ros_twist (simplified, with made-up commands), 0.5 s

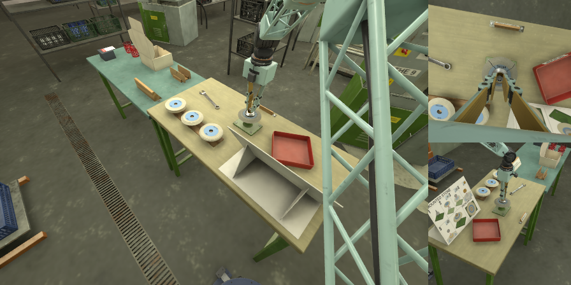R 684 647 142, -1 0 -100, 1 -100 0, 18. Camera 34 265 725, 45 45 -77, 71 -70 0

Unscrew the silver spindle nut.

twist: {linear: {x: -0.001, y: 0.001, z: 0.000}, angular: {x: 0.01, y: 0.00, z: 1.01}}
gripper: {position: 0.010}
